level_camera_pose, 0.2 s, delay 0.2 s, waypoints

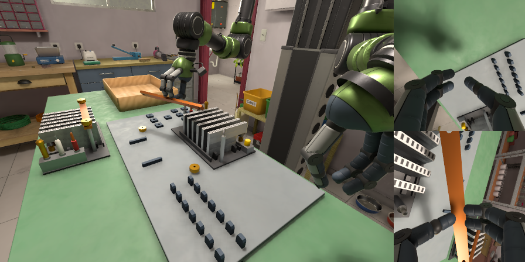R -83 189 562, -36 71 -61, -33 -71 -63, 12, tips 0 -14 128, 12 15 131, -12 15 131. L 204 183 201, 0 100 0, -100 0 2, 16, tips 0 17 146, 12 -17 147, -12 -16 147. Base. Camera 348, 1 47 88, 100 -2 0
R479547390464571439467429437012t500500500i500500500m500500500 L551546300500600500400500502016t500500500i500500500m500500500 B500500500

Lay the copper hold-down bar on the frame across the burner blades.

R487547387513582444523442422000t500513491i500490495m500490495 Lm500501500
